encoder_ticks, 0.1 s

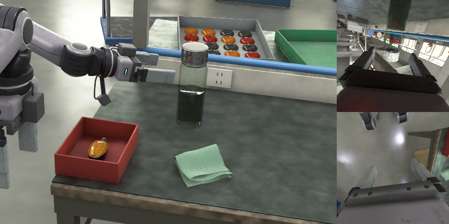R joints 111 3 -81 91 -69 99 -89, 339 37 978, 0 0 -100, 0 100 0, 94. L joints 78 100 -91 119 1 -52 96, 462 583 927, 82 54 -20, -55 84 1, 94. Torso joints 244. Camera 668 -635 1441, -13 88 -45, 98 18 6
3310,2081,1127,3082,1266,3176,1040,94,2935,3183,1016,3402,2057,1460,3139,94,244

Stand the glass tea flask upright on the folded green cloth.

3310,2081,1127,3081,1266,3176,1039,94,2932,3171,1014,3383,2054,1466,3143,94,244
